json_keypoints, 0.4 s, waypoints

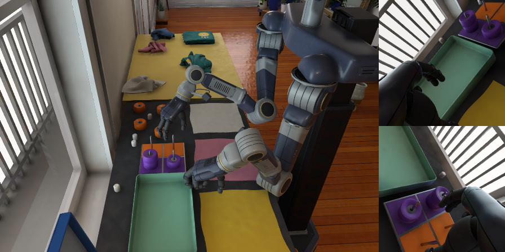R 490 43 138, 0 0 -100, 81 58 0, 75, tips 15 2 124, 24 91 126, 6 91 125, -10 41 66, -22 39 59. L 398 339 153, 0 0 -100, -94 35 0, 75, tips 14 -2 124, 24 -91 126, 6 -92 125, -10 -40 66, -21 -39 60. Base. Camera 484 958 848, -5 -80 -60, -100 6 0
{"right": {"points": [489.8, 43.0, 257.5, 451.9, 15.2, 137.4, 528.9, 70.3, 137.7], "thumb": [14.5, 1.6, 124.5], "index": [23.8, 91.3, 125.7], "middle": [5.9, 91.2, 125.2], "ring": [-9.6, 40.5, 66.5], "little": [-21.8, 39.5, 59.5]}, "left": {"points": [397.2, 339.7, 273.1, 353.3, 355.7, 152.9, 442.0, 323.0, 153.3], "thumb": [14.4, -1.9, 124.2], "index": [23.8, -91.3, 125.5], "middle": [6.3, -91.5, 125.4], "ring": [-9.8, -40.1, 66.2], "little": [-21.4, -38.8, 59.6]}, "base": [0.0, 0.0, 0.000]}

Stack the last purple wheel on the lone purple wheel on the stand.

{"right": {"points": [475.2, -119.7, 256.0, 430.8, -136.4, 136.0, 519.7, -103.3, 136.0], "thumb": [14.7, 1.5, 124.4], "index": [23.8, 91.9, 125.7], "middle": [5.8, 91.4, 125.2], "ring": [-9.6, 40.5, 65.9], "little": [-21.6, 39.5, 59.6]}, "left": {"points": [397.3, 339.8, 273.1, 353.6, 355.7, 152.8, 441.9, 323.1, 153.3], "thumb": [14.5, -1.5, 124.2], "index": [23.8, -91.5, 125.5], "middle": [6.2, -91.7, 125.4], "ring": [-9.9, -40.1, 65.9], "little": [-21.0, -39.3, 59.2]}, "base": [-0.1, 0.0, 0.000]}
